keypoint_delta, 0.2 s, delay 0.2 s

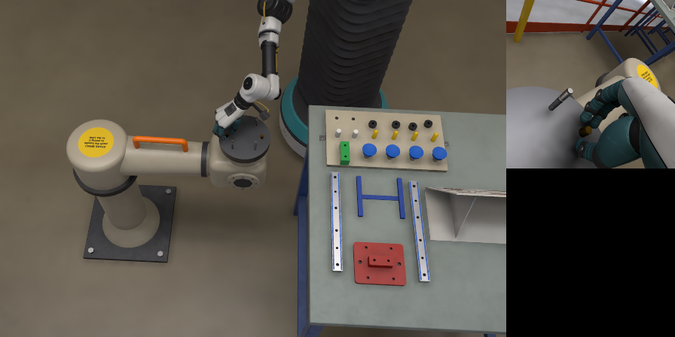R -53 1648 1024, -5 100 -2, -88 -5 -47, 20, tips 15 29 125, 24 64 125, 7 64 125, -10 41 63, -22 40 59. Base. Camera 2524, 2 88 47, 100 -2 0

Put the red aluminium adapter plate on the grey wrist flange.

R517455473502501505498500494t500498500i500502500m500502500r500500502l500500500 B500500500
